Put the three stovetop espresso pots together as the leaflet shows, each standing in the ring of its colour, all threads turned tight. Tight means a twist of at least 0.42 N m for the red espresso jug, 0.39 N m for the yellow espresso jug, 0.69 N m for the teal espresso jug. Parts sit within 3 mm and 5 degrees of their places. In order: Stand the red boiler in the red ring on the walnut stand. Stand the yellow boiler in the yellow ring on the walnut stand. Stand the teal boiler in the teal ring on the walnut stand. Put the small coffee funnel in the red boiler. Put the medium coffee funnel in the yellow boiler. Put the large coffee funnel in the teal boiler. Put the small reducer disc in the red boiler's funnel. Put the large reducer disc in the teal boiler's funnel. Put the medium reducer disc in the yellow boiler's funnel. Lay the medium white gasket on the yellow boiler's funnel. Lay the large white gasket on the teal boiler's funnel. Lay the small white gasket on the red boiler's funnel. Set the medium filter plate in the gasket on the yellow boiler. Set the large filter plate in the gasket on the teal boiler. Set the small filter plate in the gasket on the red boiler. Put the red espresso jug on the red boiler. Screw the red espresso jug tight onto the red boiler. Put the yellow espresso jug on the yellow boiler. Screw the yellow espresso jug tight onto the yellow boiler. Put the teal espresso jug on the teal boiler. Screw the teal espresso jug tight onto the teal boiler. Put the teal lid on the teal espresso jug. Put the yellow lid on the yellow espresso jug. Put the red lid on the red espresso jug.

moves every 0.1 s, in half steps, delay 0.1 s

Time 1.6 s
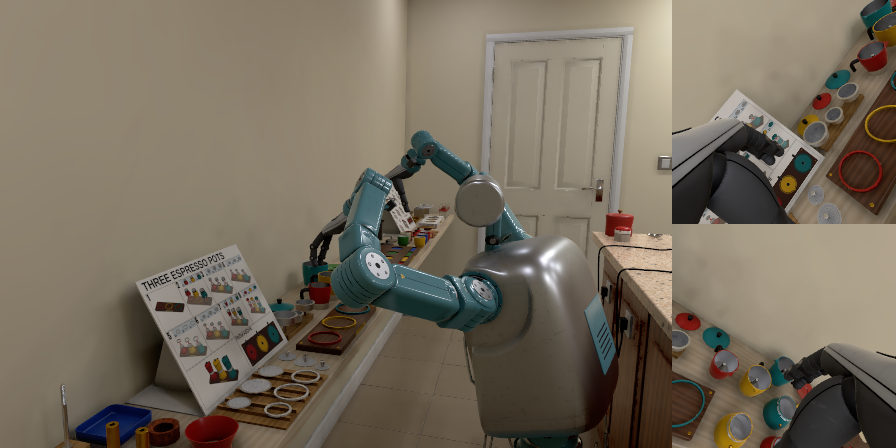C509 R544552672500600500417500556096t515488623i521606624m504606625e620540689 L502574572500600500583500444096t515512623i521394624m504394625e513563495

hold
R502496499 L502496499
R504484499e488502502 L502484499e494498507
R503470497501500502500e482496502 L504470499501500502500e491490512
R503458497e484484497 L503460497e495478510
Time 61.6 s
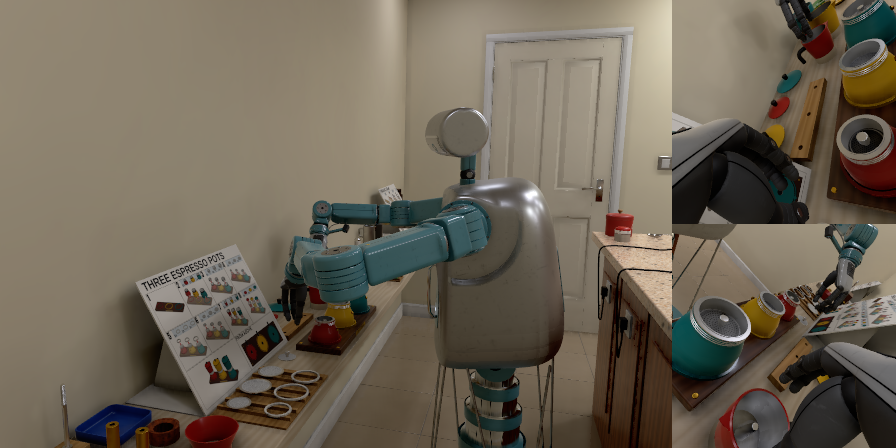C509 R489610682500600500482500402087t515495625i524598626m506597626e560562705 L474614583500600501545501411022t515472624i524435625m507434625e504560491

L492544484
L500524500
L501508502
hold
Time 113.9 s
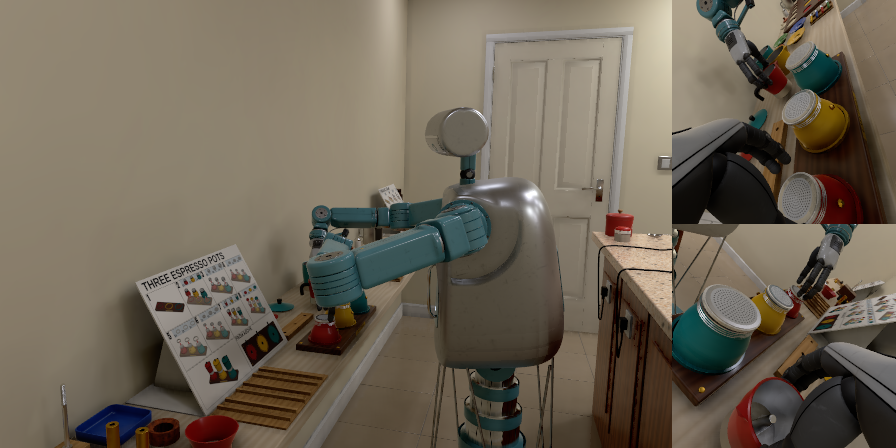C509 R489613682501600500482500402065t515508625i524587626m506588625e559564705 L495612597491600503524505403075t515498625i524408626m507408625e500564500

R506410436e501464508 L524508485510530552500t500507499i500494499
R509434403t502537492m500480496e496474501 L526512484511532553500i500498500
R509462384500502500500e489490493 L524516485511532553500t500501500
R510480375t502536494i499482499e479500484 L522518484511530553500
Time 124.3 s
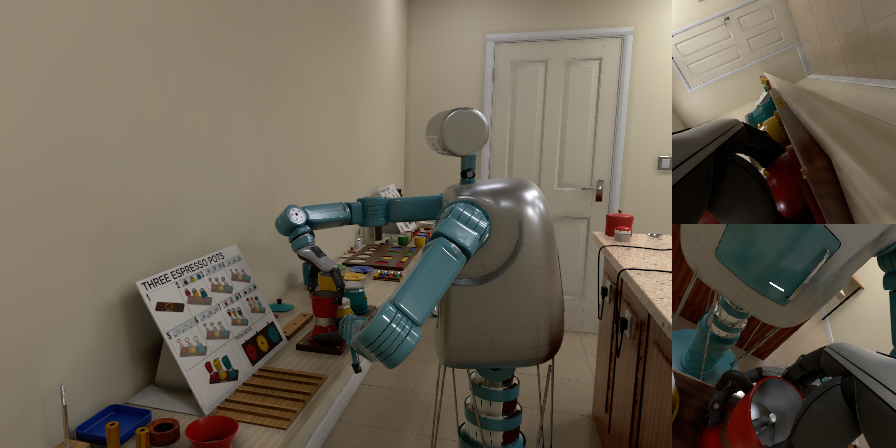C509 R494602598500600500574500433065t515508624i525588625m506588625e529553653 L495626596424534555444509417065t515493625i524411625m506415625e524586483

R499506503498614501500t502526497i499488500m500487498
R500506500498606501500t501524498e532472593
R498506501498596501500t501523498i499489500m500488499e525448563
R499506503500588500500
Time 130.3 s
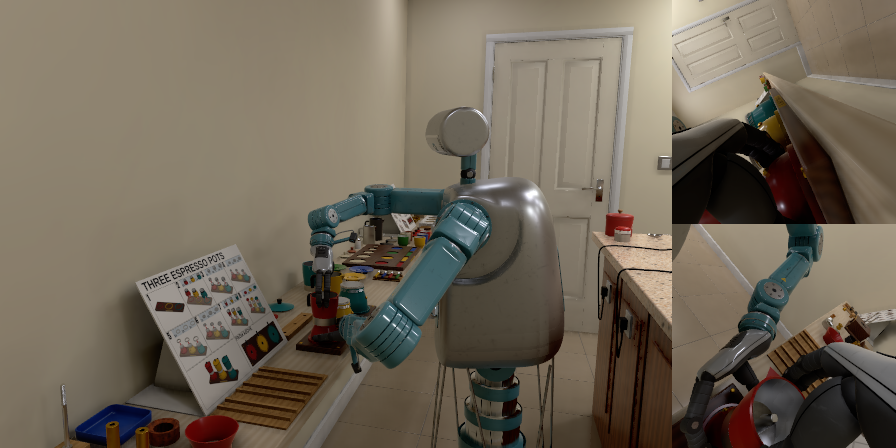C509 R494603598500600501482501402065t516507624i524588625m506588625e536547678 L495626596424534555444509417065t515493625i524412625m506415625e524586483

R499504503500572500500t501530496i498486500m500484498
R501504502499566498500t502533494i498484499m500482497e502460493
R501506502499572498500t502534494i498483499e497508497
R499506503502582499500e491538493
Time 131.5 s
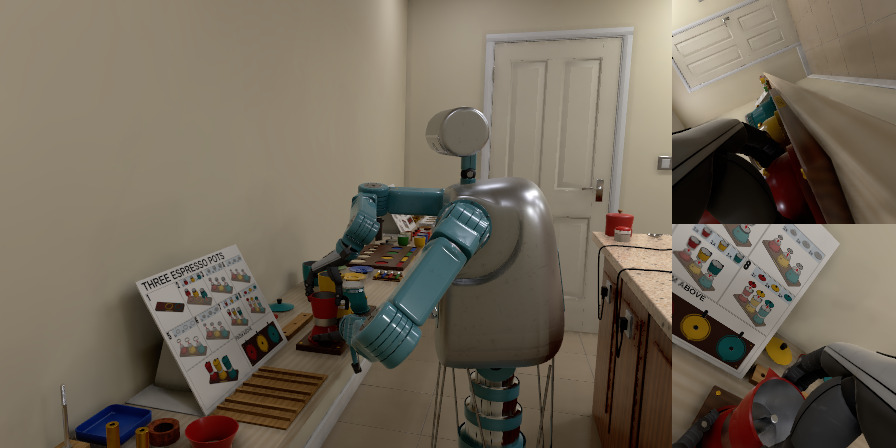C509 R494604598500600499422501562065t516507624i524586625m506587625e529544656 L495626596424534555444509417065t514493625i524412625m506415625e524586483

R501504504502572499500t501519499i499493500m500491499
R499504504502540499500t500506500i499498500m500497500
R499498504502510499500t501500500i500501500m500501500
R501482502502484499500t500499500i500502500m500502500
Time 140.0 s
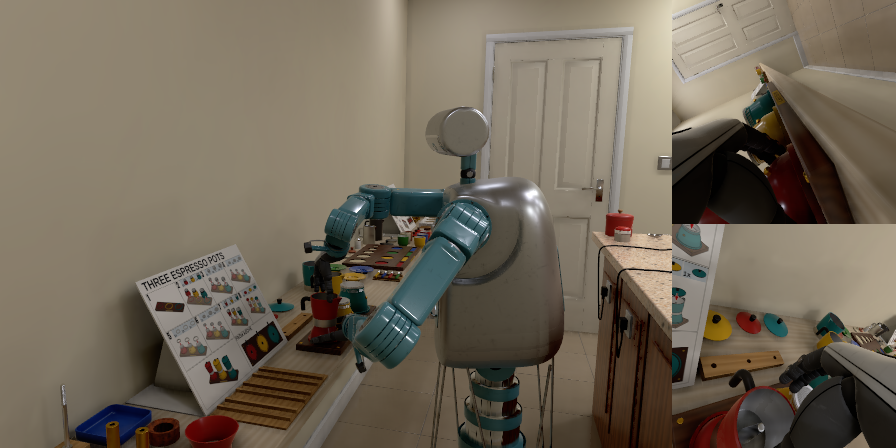C509 R494599598500600500474500596087t515496625i524597626m507597625e529544640 L495626596421534550449509414096t515509624i523395624m507397626e524586483

R501466527500486500500e500460534 L540482475489514506500i500503501
R501476572500466500500m500501500e501468596 L558474462490524508500
R501492608500450500500e512468636 L569476479493530505500t500503499i500498499m500497499
R502506623500444500500e530456647 L570484523496530501500
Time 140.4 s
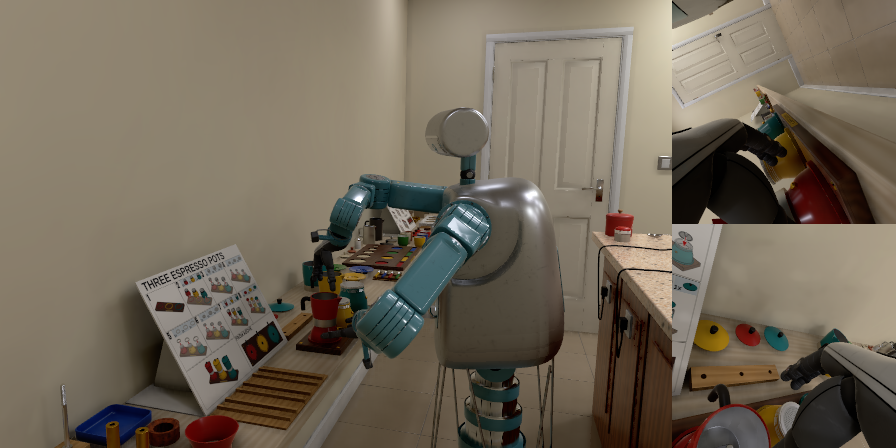C509 R494594608499600500458500591096t515492624i524602625m507603625e529537649 L505622590426534558438500421096t515509624i524398625m507397626e525579477

R506514626499442498500e549464650 L561488567500520500500m500498500
R506516626501442497500e564486651 L548494597i500499500
R506514626500440500500e581510647 L525502610500496500500
R505514624500440500500 L494508611500484500500
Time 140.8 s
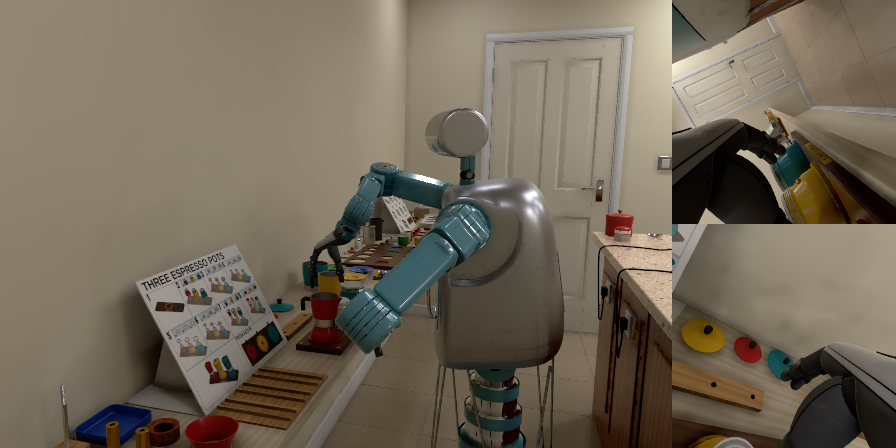C509 R495597635500600500423500564096t515491624i524602625m507603625e539531681 L517620606433534566430500429096t515512623i524394624m507395625e515581487

R506516626500442500500 L469512595500478500500
R504516626500442500500 L454520566500482500500e483524576
R503516625500442500500 L450522544500490500500t500491501i500505501m500505500
R503514625500442500500 L458518530
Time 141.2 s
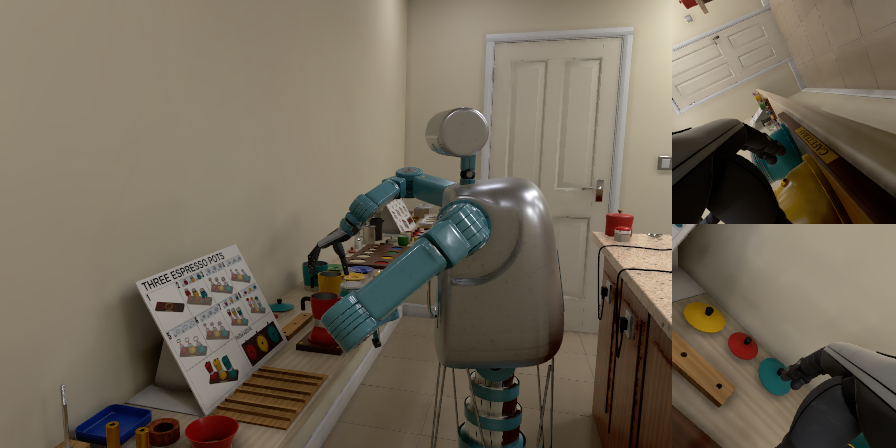C509 R496600662500600500403500524096t515491624i524602625m507603625e564536709 L510623623425534557440500420096t515512623i524395625m507395625e508590510

R505514619500444500500e598512541 L471512519500498500500t500492501i500505500m500505500
R503512607500448500500 L486506507t500494500i500504500m500505500
R502512597500452500500 Lt500497500i500504500m500505500
R501514596503454501500 L498500501t500499500i500505500m500505500
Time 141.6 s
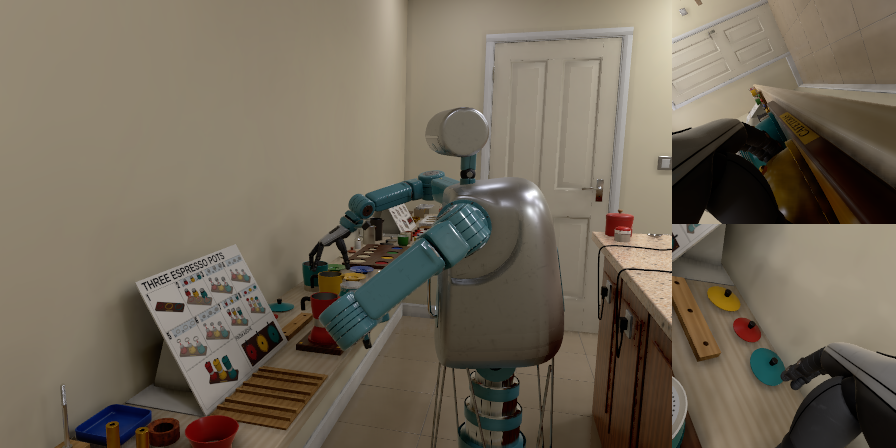C509 R498603687501600499401501485096t515491624i524602625m507603625e585539719 L505625627424533556441499419084t515502624i523403625m507402625e507590514

R501514596503454501500 L499502503t500501500m500505500
R502518582501460502500 Li500499500m500505500
R500522558499470503500 Lm500505500
R501518532500482500500 L497500499m500505500
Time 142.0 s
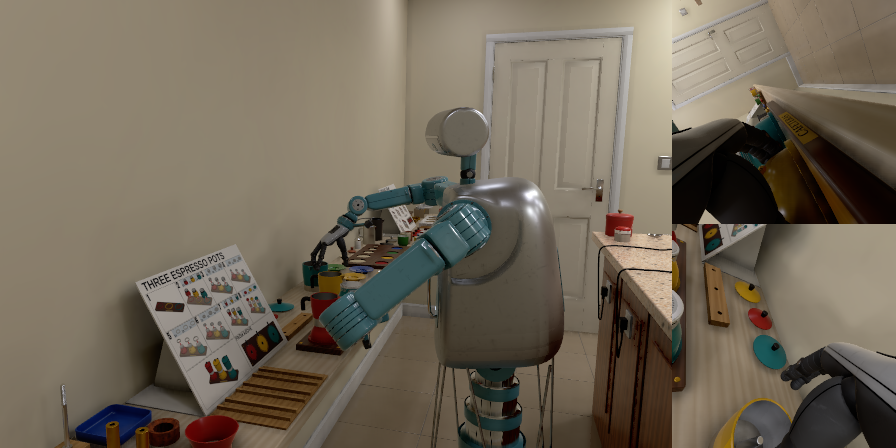C509 R498607706500600499410499456096t515491624i524602625m507603625e589544720 L505625627424534556441500420082t515503624i524404625m507408625e507590514

R500510511 Lt501490502i500505501m500503500
Lt501474501i500513501m500510499
L500500500t502459497i499520501m499517498
R500500500 Lt502457495i499521500m499520497
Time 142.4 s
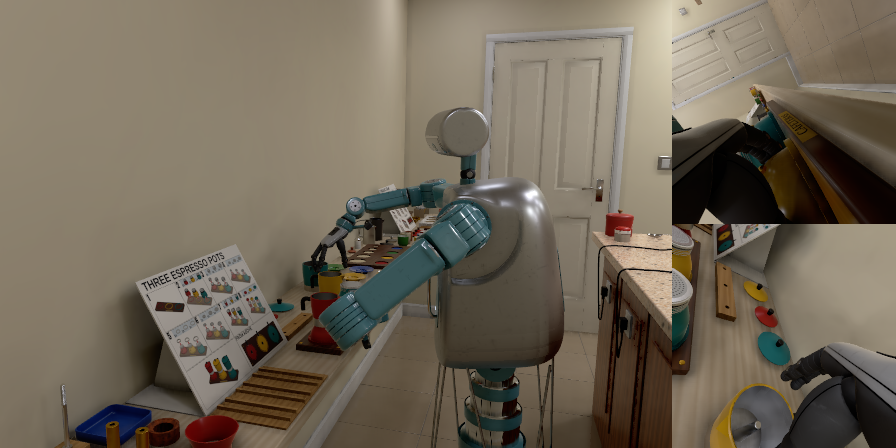C509 R498608708500600499413500451096t515491624i524602625m507603625e587546720 L505625627424533556441499419078t515500625i524406626m507409625e507590514

hold
R500502500
R498510501
R498520501
R498524501
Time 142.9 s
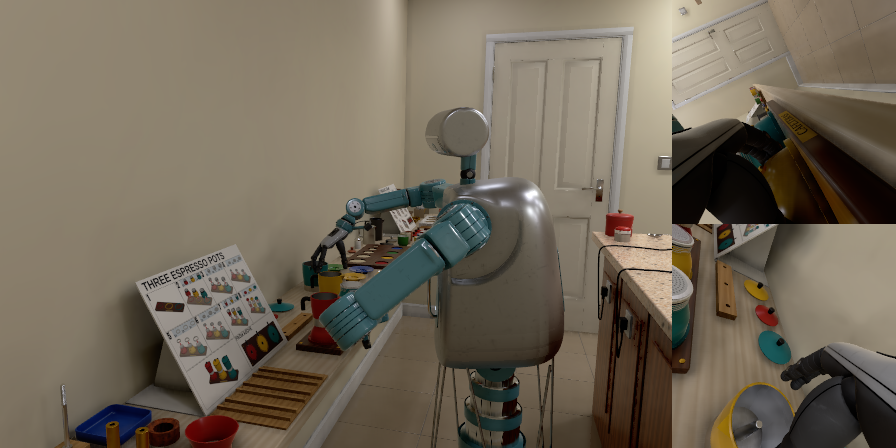C509 R498610708500600500413500451096t515491624i524602625m507603625e587546720 L505625627424533556441500419076t514499625i524406626m506409625e507590514

R500526500t500505501i500499500m500497500
R500524500t500511501i500494500m500492500
R500520500t500514501i500490500m500488500
R500514500i500490500m500488500
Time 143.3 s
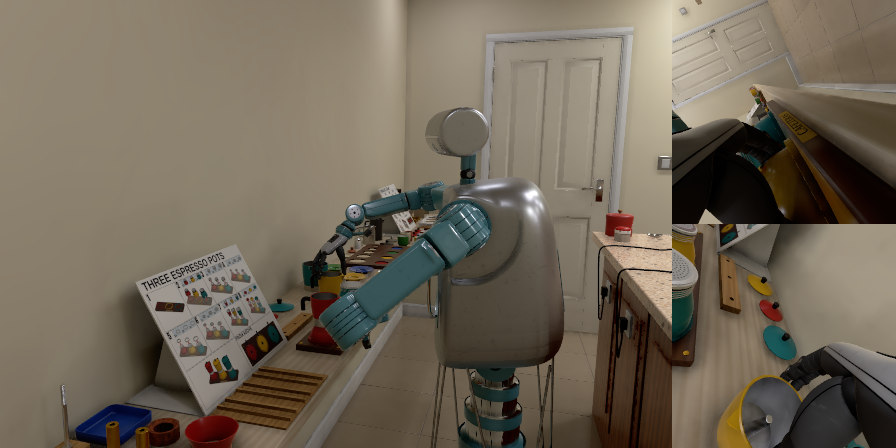C509 R498615708500600500413500451085t515498625i524598626m507598625e586548720 L505625627424534556441500419076t514499625i524406626m506409625e507590514

R501508502t500503500i499500500m500498500
R501506502502498499500t501520501i499494502m500492500
Rt502536498i499486502m499485499
Rt502539496i499481501m499481498
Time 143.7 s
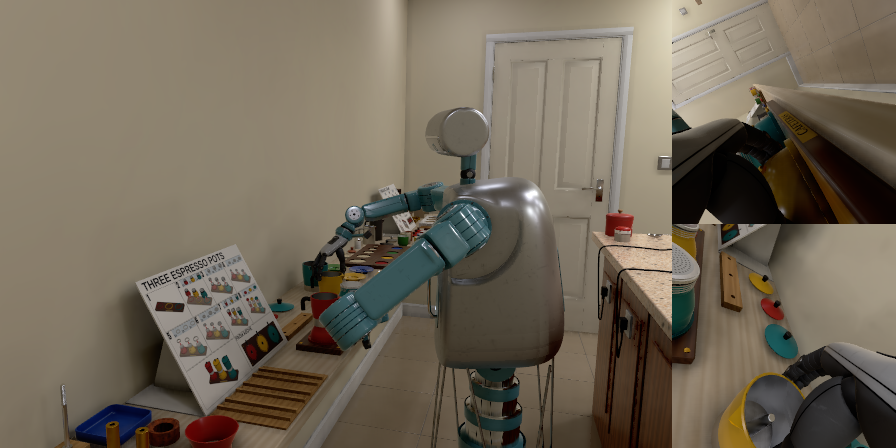C509 R498616708500600500413500451078t515502625i524596626m507595625e586549720 L505625627424533556441500419076t514499625i524406626m506409625e507590514

Rt502539494i499479500m500479497
R500500500
R500484500m500479498
R500460500
R499422498
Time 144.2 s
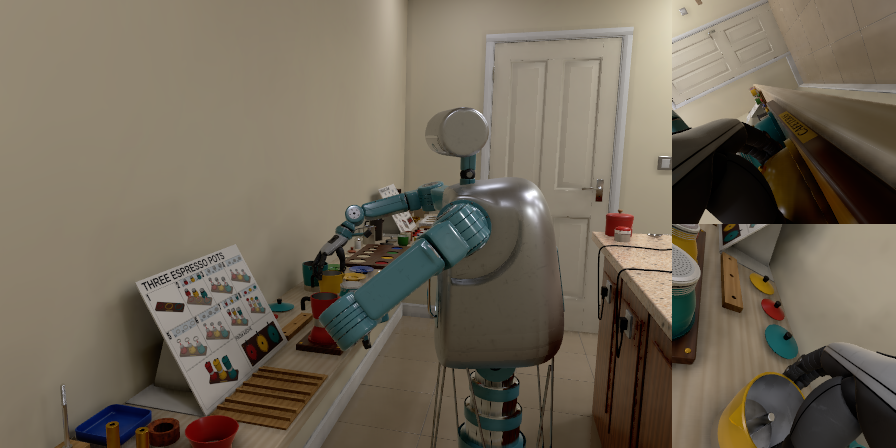C509 R498614708500600500413500450076t515503625i524594626m506594625e586549720 L505625627424534556441500419076t514499625i524406626m506409625e507590514

R500396489500498500500
R503392463500492500500
R506406434500484500500
R510440405500476500500e488476496
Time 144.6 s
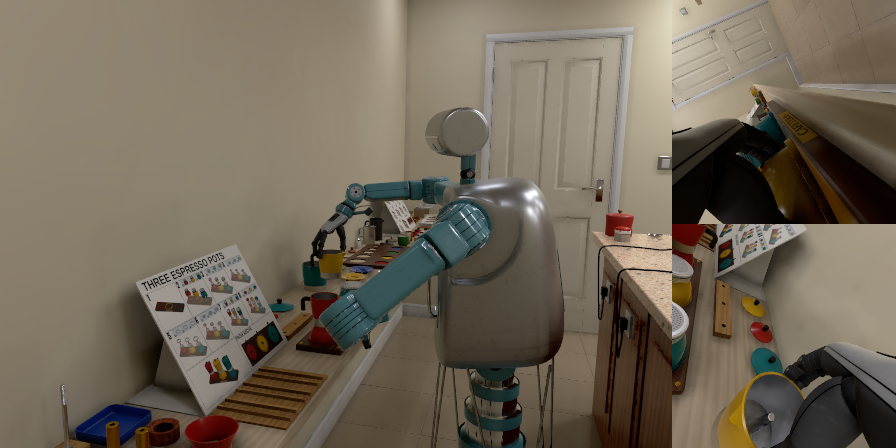C509 R498593703500600501415500447076t515503625i524594626m506594625e588543720 L505625627424533556441500419076t514499625i524406626m506409625e507590514

R511474383500472500500e483478494
R510494375499470498500
R512498374497470499500
R512502374497470499500
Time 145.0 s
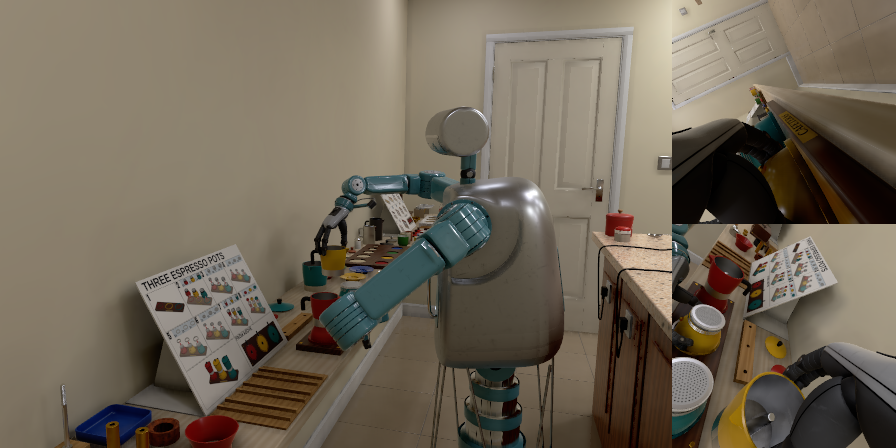C509 R500588678500600501428501430076t515503625i524594626m506594625e584538719 L505625627424533556441500419076t514499625i524406626m506409625e507590514

R512500374498470501500e447488479
R512500374500468500500e442488474
R512500376500468500500e434488466
R510504381498470501500e432492461
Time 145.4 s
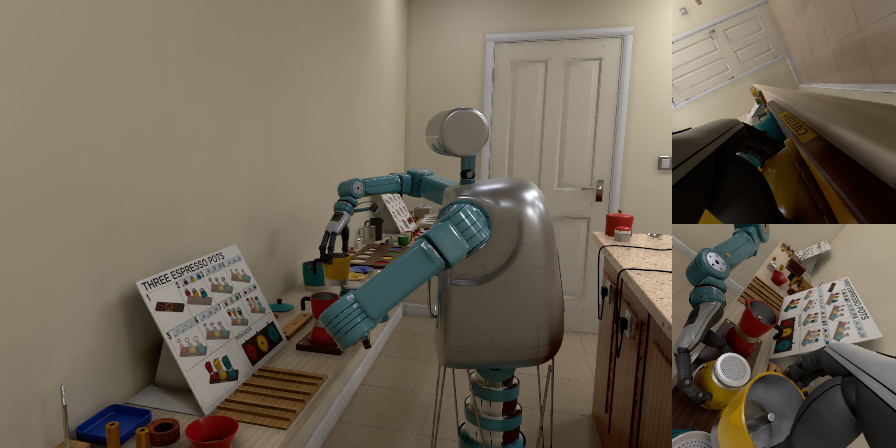C509 R502588651500600501446501416076t515503625i524594626m506594625e573536714 L505625627424533556441500419076t514499625i524406626m506409625e507590514

R511506390498474501500e435492458
R508512418498480501500
R505516449500488500500
R503510478
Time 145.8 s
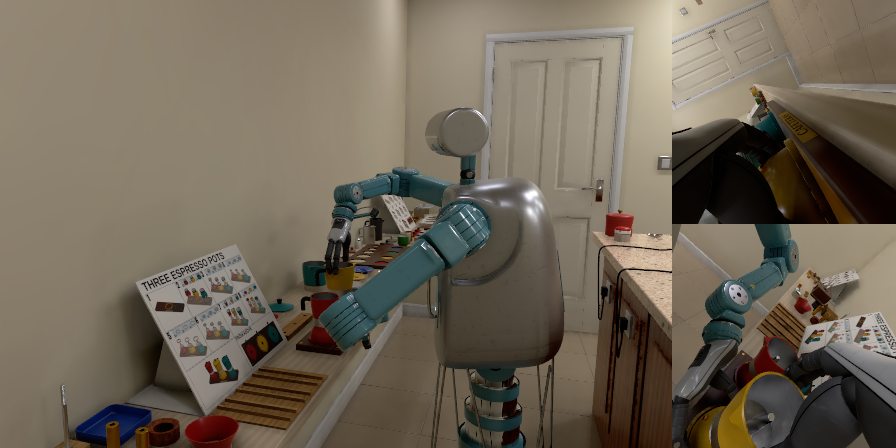C509 R504590630500600501462501408076t515503625i524594626m506594625e560535706 L505625627424533556441500419076t514499625i524406626m506409625e507590514

R500504494498498501500
hold
hold
hold
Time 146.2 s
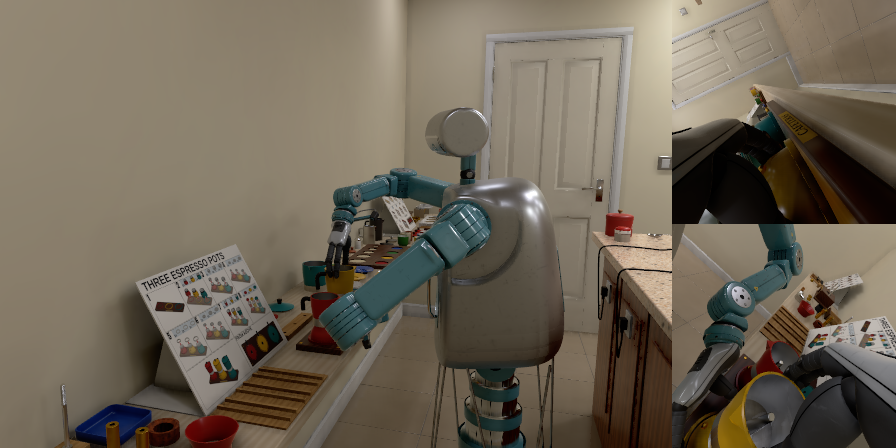C509 R504591628500600500463500407076t515503625i524594626m506594625e558536705 L505625627424534556441500419076t514499625i524406626m506409625e507590514

hold
R499506503 Lt502460495i498521500m501520497
R497516503501502502500
R497520503
R500518500t501539495
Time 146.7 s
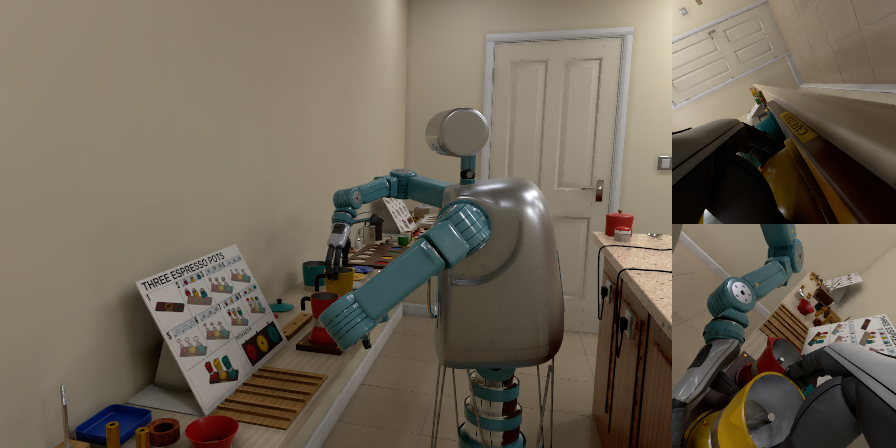C509 R504594629499600501462500407076t515503625i524594626m506594625e558537705 L505625627424533556441500419076t514499625i523406626m507409625e507590514

R500516500
R500514500
R500508500
hold
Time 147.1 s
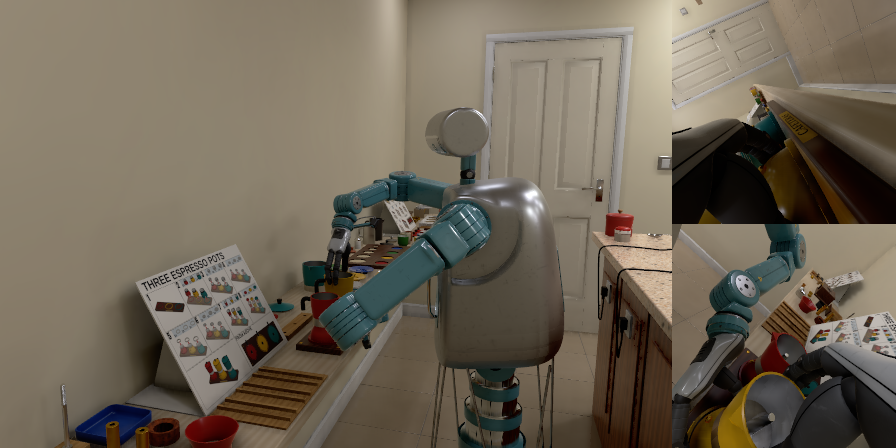C509 R504596628499600500462500407076t515503625i524594626m506594625e557538705 L505625627424533556441500419076t515499625i523407626m507409625e507590514

hold
R501504502500522500500
R501504502500546500500e511466502
R503504501502560499500
R503506501501568497500e503494501
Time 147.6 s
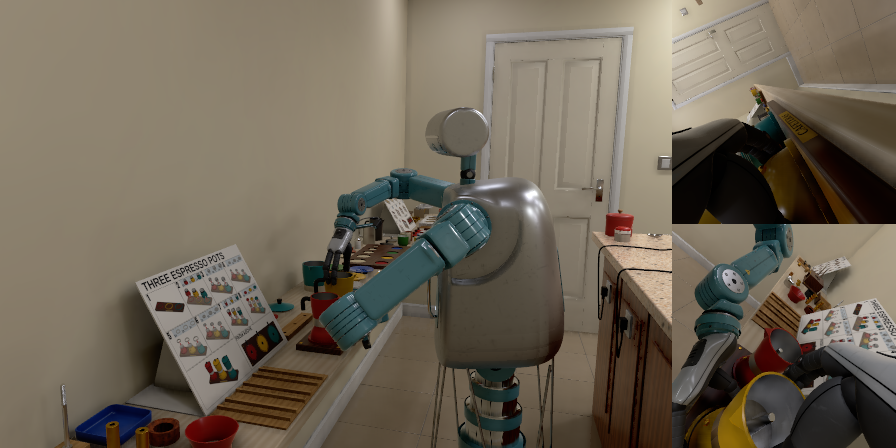C509 R504596629498600501448500415076t515503625i525594626m507594625e559535705 L505625627424533556441500420076t514499625i523407626m507409625e507590514

R503506501500572500500e495538504
R501504502500582500500e480542492
R500504500502592499500
R498504501502602499500
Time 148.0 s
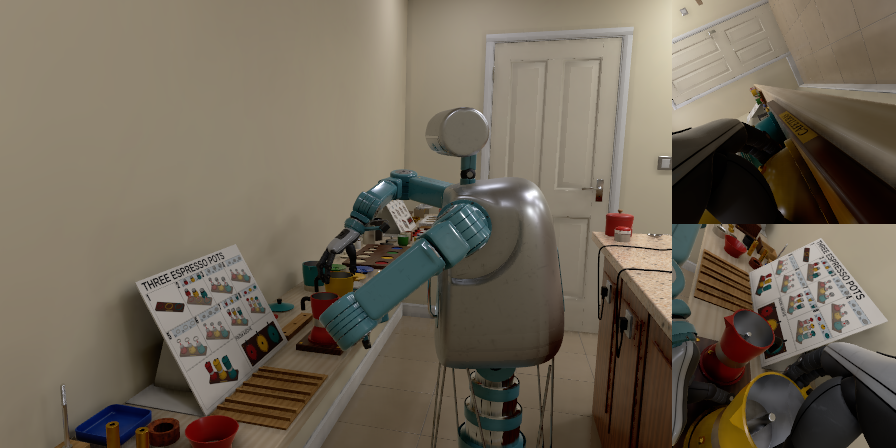C509 R504597628499600501412500453076t514503625i525594626m507594625e557538705 L505625627424533556441500420076t514499625i523407626m507409625e507590514

R498504501502612499500e431496427
R498504501502618499500
R500504500502620499500t504540495i497481501e431484399
R500504500502612499500e447454396
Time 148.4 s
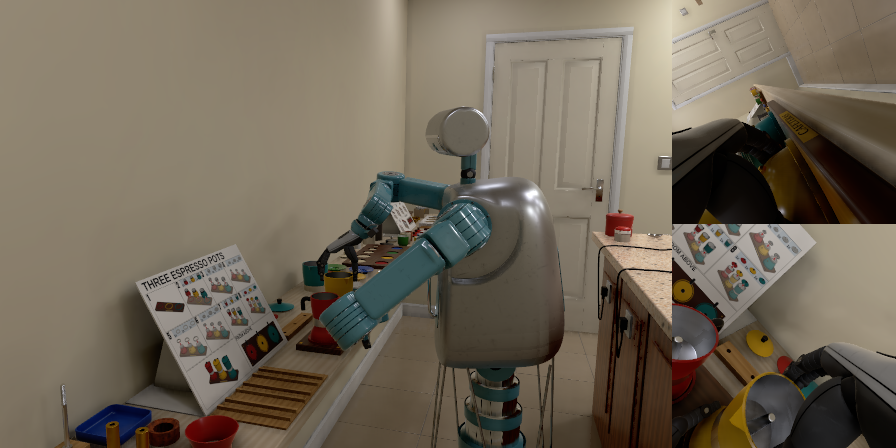C509 R504597628501600501405501531076t514503625i525594626m507594625e544538691 L505625627424533556441500420076t514499625i523407626m507409625e507590514

R501504502504594499500e465450411
R499504503504570499500t502524499i499488501m500488500e480462435
R499502504502536499500t500504500i500498500m500498500
R499496504500504500500t499500500i501501500m500501500
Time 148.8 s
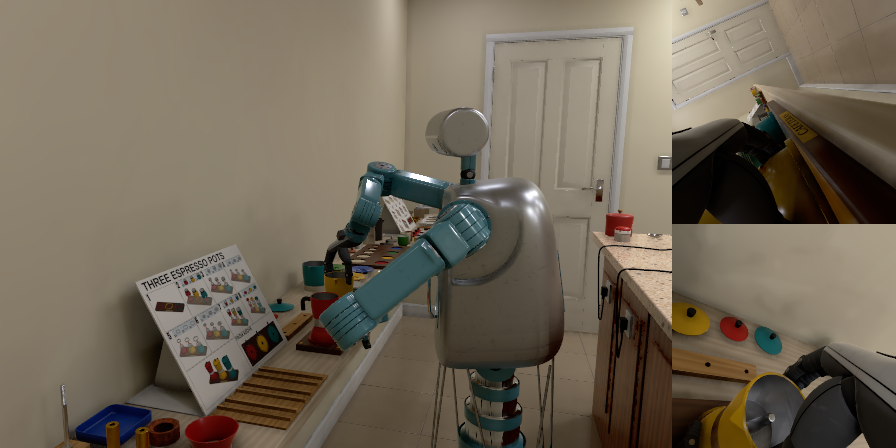C509 R504597628502600501447500585076t515503625i524594626m506594625e536529673 L505625627424533556441500420076t514499625i523407626m507409625e507590514

R499484504499480503500t500499500i500502500m500502500
R500472500499454503500t499500500i500502500m500502500e523468534
R500470500500420500500t499499500i500502500m500503500
R500478500500396500500t500493500i500506500m500507500
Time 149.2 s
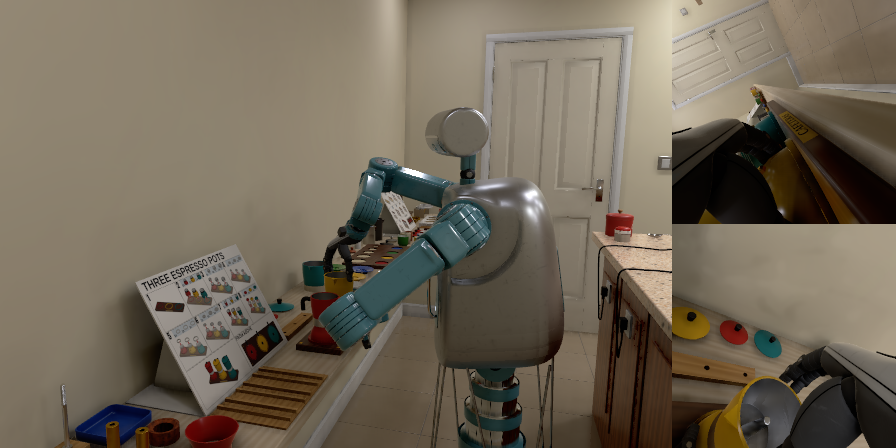C509 R504594628500600500436500577083t514499624i524597626m506596625e538526676 L505625627424534556441500420076t514499625i523407626m507409625e507590514

R501490502497388499500t501491500i500506500e561504597
R502496499497386499500e566512593
R502500499500388500500
R503500501500394500500e558512564
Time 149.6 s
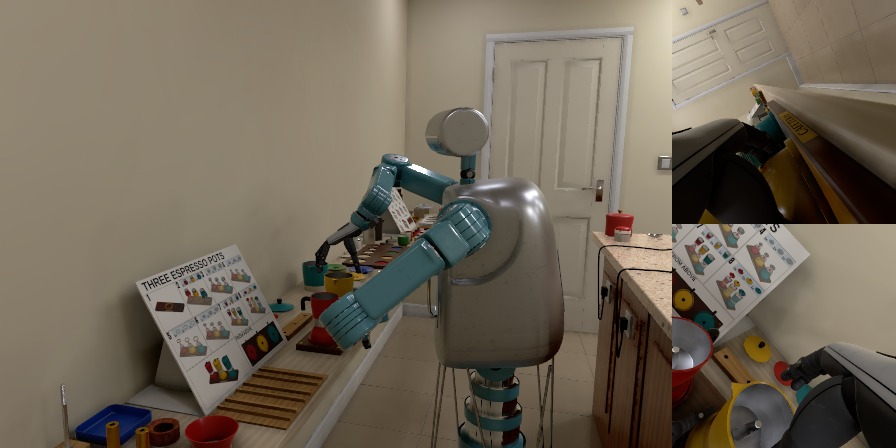C509 R504591628501600500400501508096t515491624i524603625m506603625e550525694 L505625627424534556441500420076t514499625i523407626m507409625e507590514

R499500503497408499500
R498500501496418499500
R498502501497424499500
R498500501498424501500
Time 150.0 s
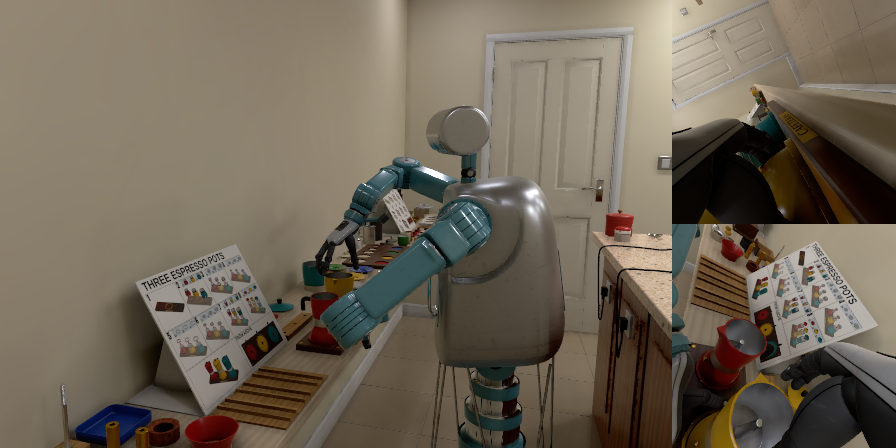C509 R504591628501600501419501441096t515491624i524603625m506603625e560528704 L505625627424533556441500420076t514499625i523407626m507409625e508590514

R497498499498424501500e488566507
R498500501500418500500e473598497 Lt503460495m499519498
R499502503502404499500e456588473
R498502501500392500500
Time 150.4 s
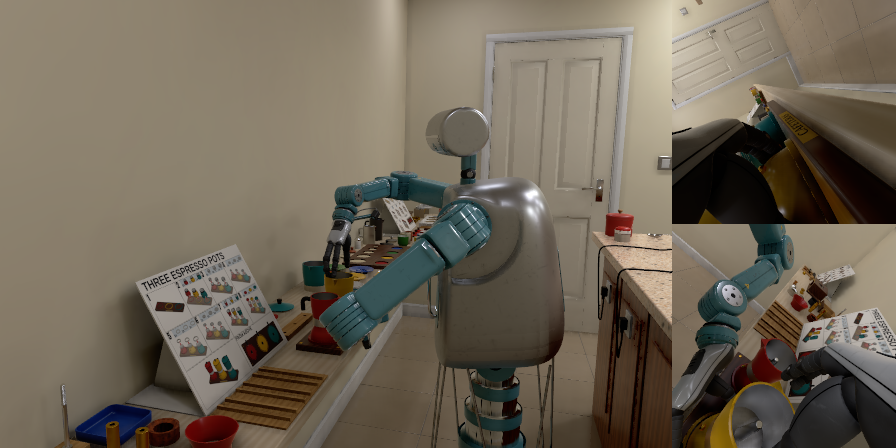C509 R504591628501600500465501406096t515491624i524603625m506603625e557541705 L505625627424533556441500419076t514499625i523407626m507410625e507590514

R499500498500386500500
R499500498500384500500
R499502498500384500500e435488411
R500502500503384501500
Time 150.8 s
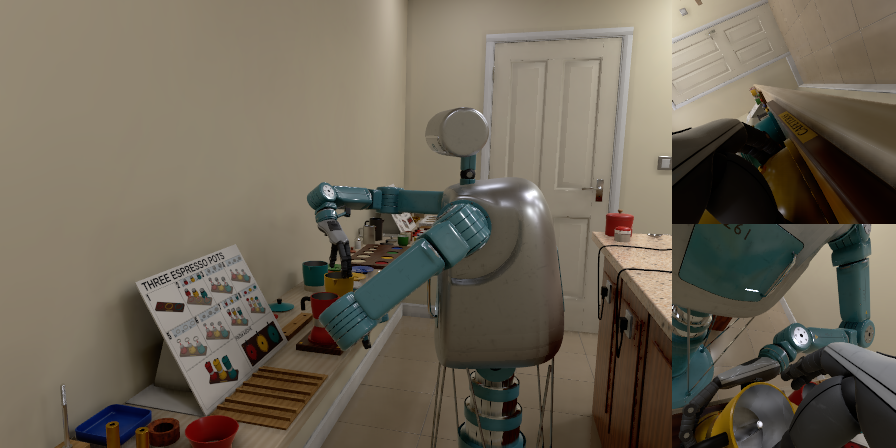C509 R504590629500600499545499411096t515491624i524603625m506603625e544550692 L505625627424533556441500420076t515499625i523407626m506410625e507590514

R500500500503386501500e450466405
R500502500503394501500e462448414
R498510501504416501500e478456434
R499520503504444501500t500506500i500496500m500496500e486480456
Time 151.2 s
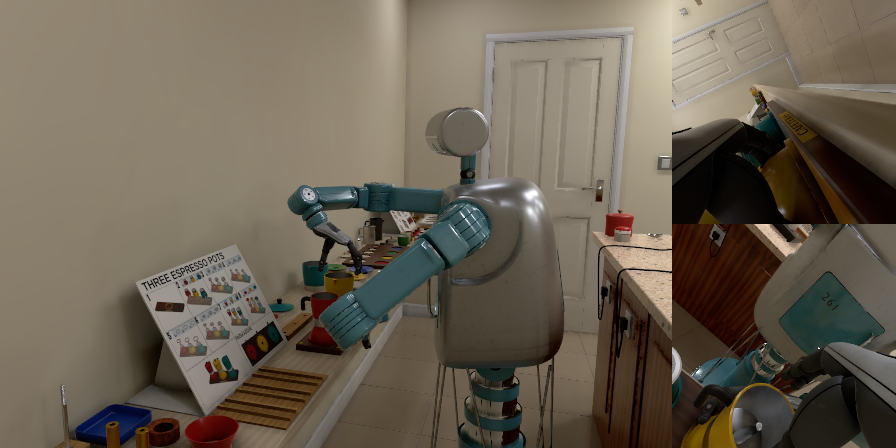C509 R504591628501600498596499473096t515491624i524603625m506603625e534543674 L505625627424533556441500420076t515499625i523407626m506410625e507590514

R498530501503472501500t500511500i500491500m500490500e495498481
R498530501t500513500i500488500m500488500
R500520500t500507500i500489500m500488500
R500510500t500507501i499499500m500499500
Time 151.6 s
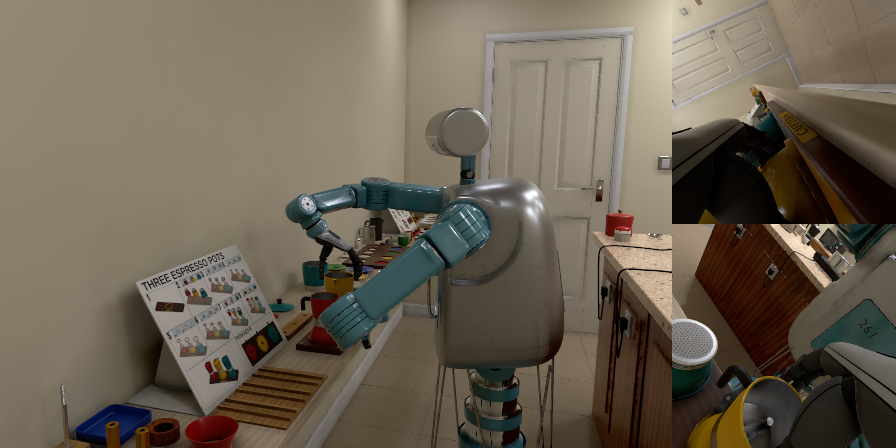C509 R504596628501600500600499499080t515499624i524594625m506595625e532541668 L505625627424533556441500420076t515499625i523407626m506410625e507590514

Rt501522501i499493502m500493500
Rt502538497i498486501m500486499
Rt502541496i499482501m500482499
Rt502541494i498479500m500479498
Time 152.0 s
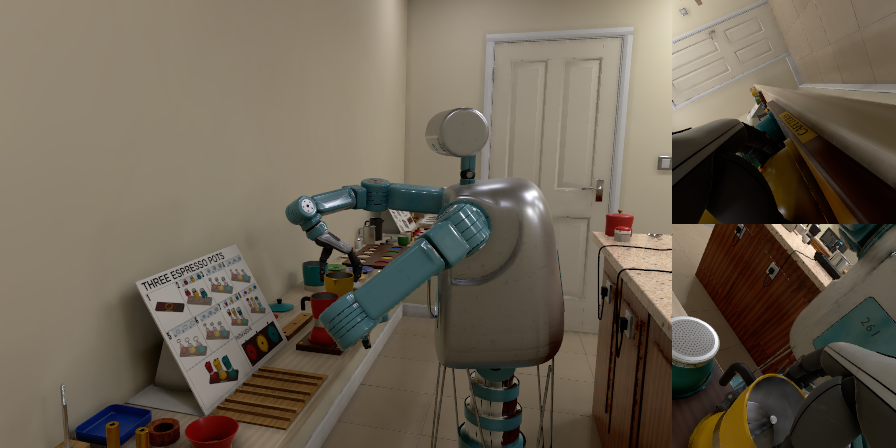C509 R503597628501600500600499499076t515503625i524593626m506594625e532542668 L505625627424533556441500420076t515499625i523407626m506410625e507590514

R501504502500506500500t502541494
R501506502500526500500
R501506502500550500500
R501506502500580500500e521504558
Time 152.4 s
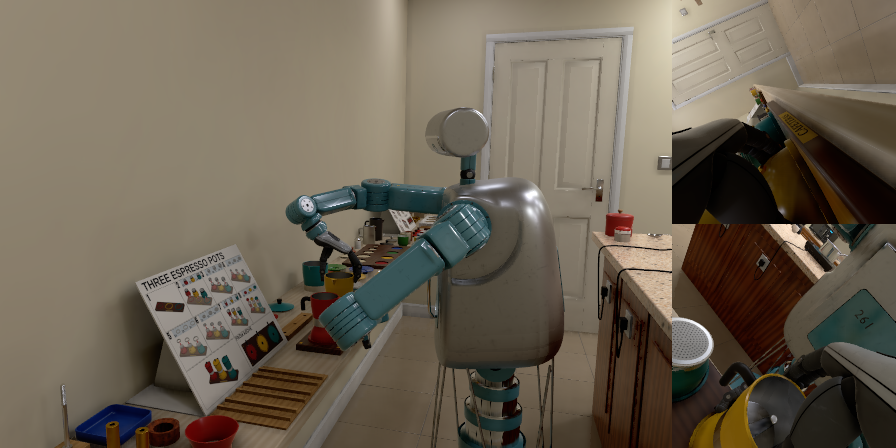C509 R504597628501600500599499487075t515503625i524593626m506594625e532542669 L505625627424533556441500420076t515499625i523406626m506410625e507590514

R501506502501604502500
R500506500500612500500e546496590
R500506500500614500500
R500506500500614500500
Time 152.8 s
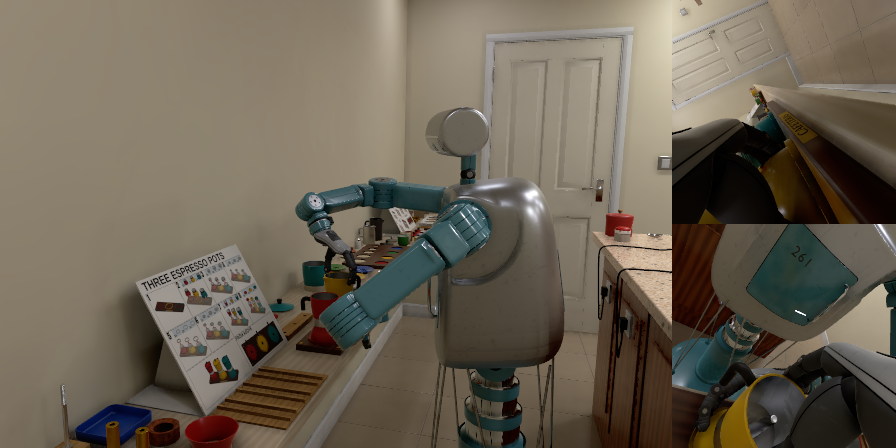C509 R504597628500600500564500423075t515503625i524593626m506594625e539542684 L505625627424533556441499420076t515499625i523407626m506410625e507590514

R499506503500614500500e564474577 Lt501460495
R499506503500614500500
R498508501501608502500e555434540
R499506503500586500500e535428513
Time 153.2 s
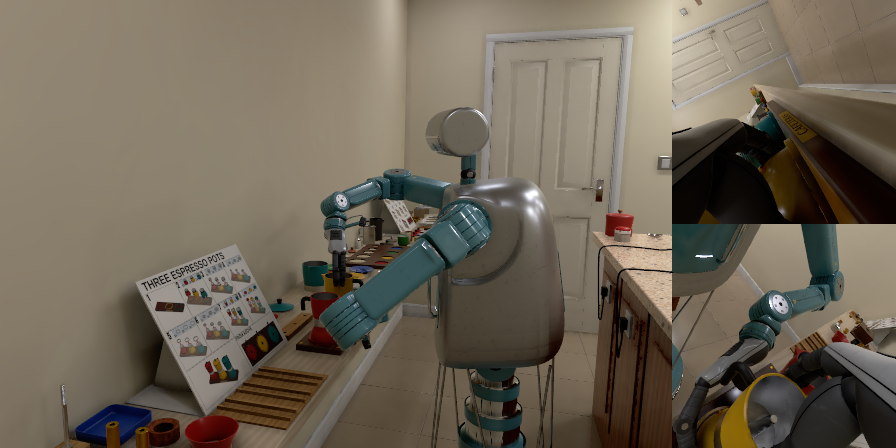C509 R504597628500600500486500401075t515503625i524593626m506594625e552537700 L505625627424533556441500420076t515499625i523407626m506410625e507590514

R501506502500566500500
R499508503502560499500
R499508503502556499500
R501508504501552497500e500442466
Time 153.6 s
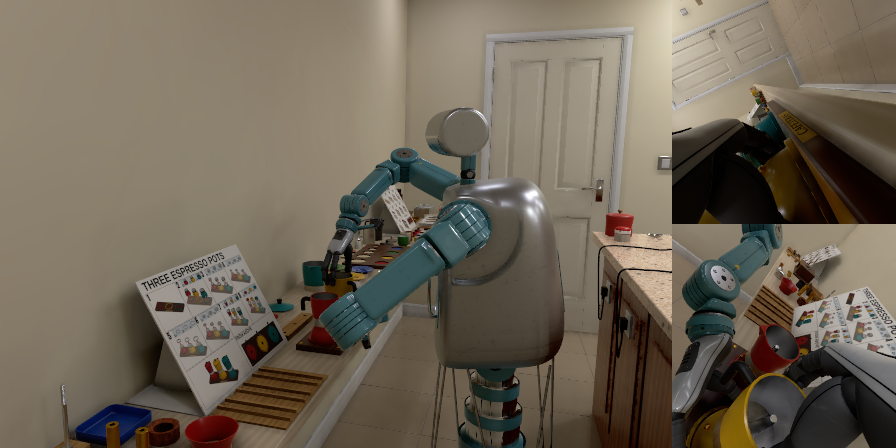C509 R504597628500600500441500420075t516503625i524593626m506594625e558521700 L505625627424533556441500420076t514500624i523407626m506410625e507590514

R501508504501550497500e498486490
R501508504502550499500e495522510
R501508502502550499500e489544517
R499508503501568497500e477550506
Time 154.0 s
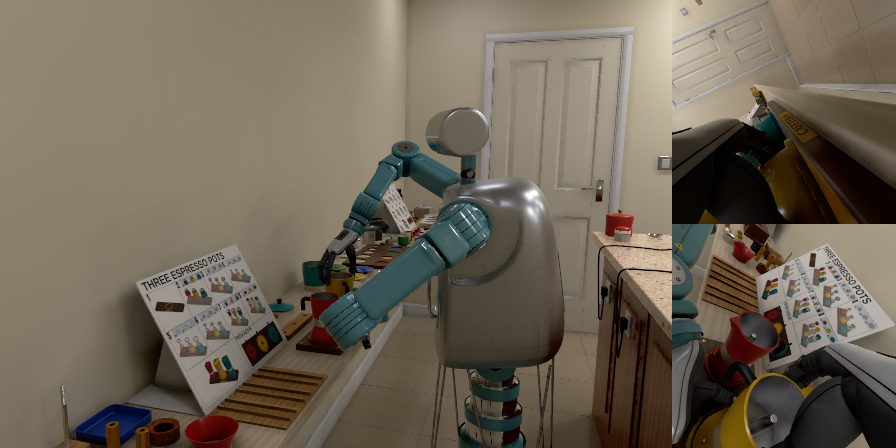C509 R504597628500600500416500446075t516504625i524593626m506594625e558515697 L505625627424533556441500420076t514499624i523407626m506410625e507590514

R499508504501594497500e459530477
R499508503500608500500e442512440
R499508503502612499500e435502422
R499508503502614499500e436498406
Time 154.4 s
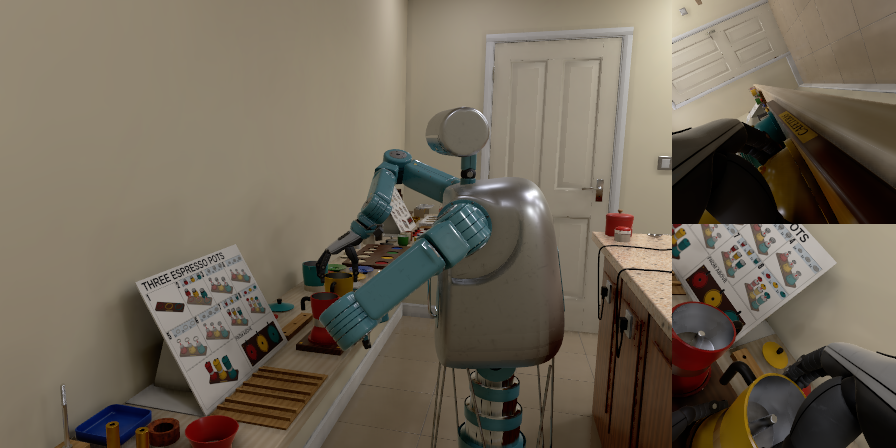C509 R504597628500600499401500511075t516503625i524593626m506594625e551521693 L505625627424533556441500419076t514499624i523407626m506410625e507590514

R501510502502614499500e442504406
R501508502502602499500e454516421
R501508504502584499500t502538495e466518442
R501508504502556499500t501519500i499490501m500490500e480514463
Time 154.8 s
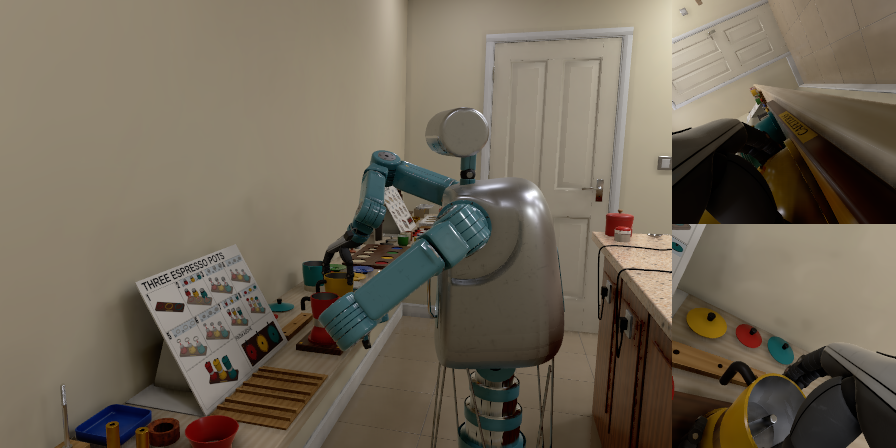C509 R504597628500600500436500577075t516503625i524593626m506594625e539522675 L505625627424533556441500420076t514499624i523407626m506410625e507590514

R499506504502526499500t499500500i500501500m500500501e492506484
R499494504500498500500t500499500m500501500
R501478504500476500500t500499500i500502500m500502500
R501468502500444500500i500502500m500502499
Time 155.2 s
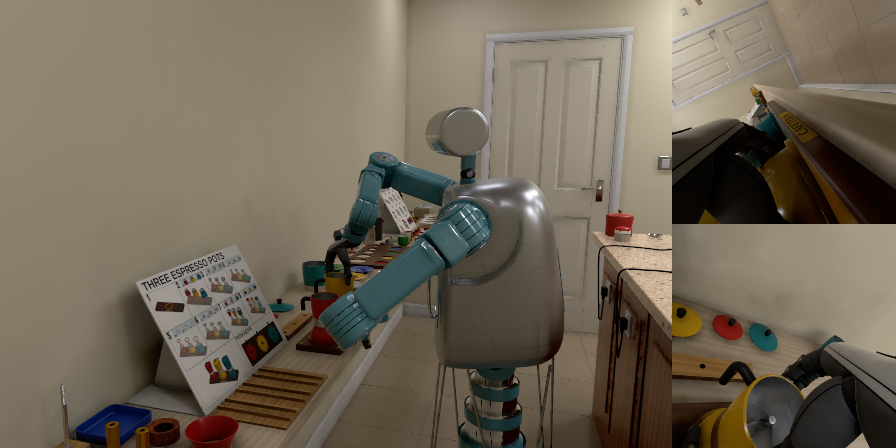C509 R504597628501600500446500584080t516500624i525595626m506595626e537523671 L505625627424533556441500420076t513499624i523407626m506409626e507590514

R500468500500412500500t499499500i500503500m500503500e543474572
R502480499498394501500t499492499i499505500m500508500e555488591
R502492499497388499500m500506500e561504597
R501498502500388500500i499504500e563516592
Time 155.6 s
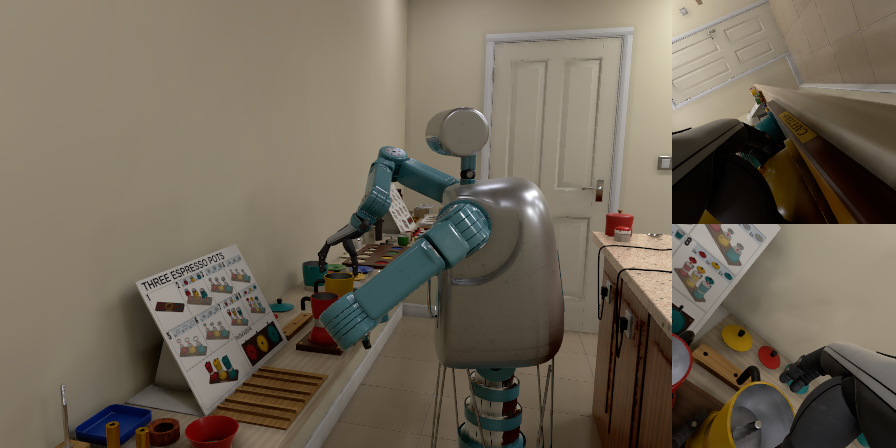C509 R504591628501600500406501534090t515495624i524600626m506601626e545519684 L505625627424534556441500419076t514499624i523407626m506410626e507590514

R501500502498390501500t500498500
R500502500497400499500e554510559
R498500501497416499500
R498498501498426501500
